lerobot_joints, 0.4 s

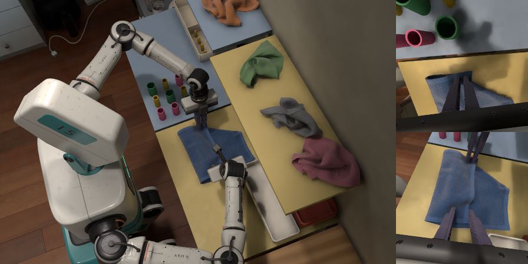R joints 79 30 -95 96 95 -54 -32, 447 15 34, -3 50 -86, 100 5 0, 34. L joints 95 47 -112 99 -79 68 -39, 445 206 28, -9 -15 -98, 99 5 -10, 10. Torso joints 302. Base. Camera 267 -600 1515, 9 46 -88, 93 -35 -9
{"right_j1.pos": 79.0, "right_j2.pos": 30.2, "right_j3.pos": -95.4, "right_j4.pos": 96.3, "right_j5.pos": 94.8, "right_j6.pos": -53.6, "right_j7.pos": -31.8, "right_grip.pos": 27, "left_j1.pos": 94.9, "left_j2.pos": 46.5, "left_j3.pos": -111.9, "left_j4.pos": 98.8, "left_j5.pos": -79.2, "left_j6.pos": 68.4, "left_j7.pos": -38.9, "left_grip.pos": 8, "t1.pos": 302.4, "forward.pos": 0.0, "left.pos": 0.0, "turn_left.pos": 0.0}

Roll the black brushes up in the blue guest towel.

{"right_j1.pos": 78.3, "right_j2.pos": 30.3, "right_j3.pos": -95.8, "right_j4.pos": 96.7, "right_j5.pos": 93.9, "right_j6.pos": -52.9, "right_j7.pos": -31.5, "right_grip.pos": 27, "left_j1.pos": 94.0, "left_j2.pos": 46.4, "left_j3.pos": -112.3, "left_j4.pos": 98.9, "left_j5.pos": -80.0, "left_j6.pos": 67.5, "left_j7.pos": -38.6, "left_grip.pos": 15, "t1.pos": 302.5, "forward.pos": 0.2, "left.pos": 0.0, "turn_left.pos": 0.0}
